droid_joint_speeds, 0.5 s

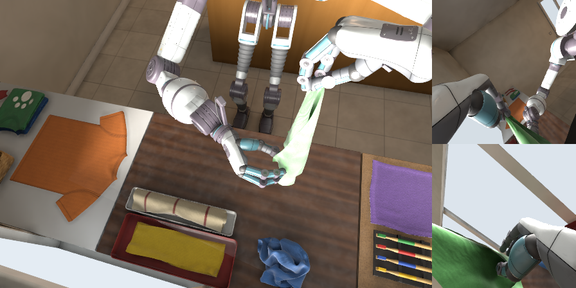R joints 74 20 -43 99 61 -33 77, 801 166 1124, -7 99 -9, 100 7 -1, 25, tips 22 34 153, 30 80 155, 6 80 155. L joints 133 40 -70 62 145 -93 -61, 757 184 1424, 0 -42 -91, 22 89 -41, 0, tips 14 -57 150, 30 -55 152, 7 -67 157. Torso joints 434. Base. Camera 1101 118 1812, -42 -17 -89, -26 96 -7

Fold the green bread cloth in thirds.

[-0.27, -0.19, 0.23, 0.26, -0.88, -0.27, 0.51, 0.93, 0.000, 0.010, 0.000, 0.000, -0.021, 0.000, 0.000, -0.016, 0.000, 0.00, 0.00, 0.00, 0.00, 0.00, 0.00, 0.00, 1.00, 0.000, 0.000, 0.000, 0.000, 0.000, 0.000, 0.000, 0.000, 0.000, 0.000, 0.000, 0.000, 0.000]
